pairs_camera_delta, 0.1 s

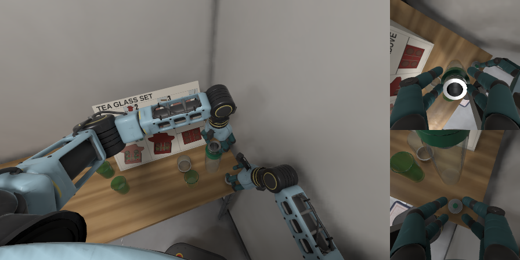R 152 174 675, -34 20 92, 74 -54 39, 25, tips 18 -21 131, 19 21 131, -19 20 131, -19 -21 131. L 83 45 642, 8 54 84, 75 52 -41, 42, tips 19 29 131, 19 -29 131, -19 -29 131, -19 29 130. Base. Head 16 52. Camera 723, -2 -61 -80

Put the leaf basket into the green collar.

R: position x=+0 y=+0 z=+0 grip=+1 thumb thumb_x=+0 thumb_y=+0 thumb_z=+0 index index_x=+0 index_y=+0 index_z=+0 middle middle_x=+0 middle_y=+0 middle_z=+0 ring ring_x=+0 ring_y=+0 ring_z=+0 | L: position x=+0 y=+1 z=+1 rotation rx=+0.1 ry=+0.0 rz=+0.0 grip=+9 thumb thumb_x=+0 thumb_y=+7 thumb_z=+0 index index_x=+0 index_y=-7 index_z=+0 middle middle_x=+0 middle_y=+2 middle_z=-1 ring ring_x=+0 ring_y=-3 ring_z=-1 | base forward=+0 left=+0 turn_left=+0.0
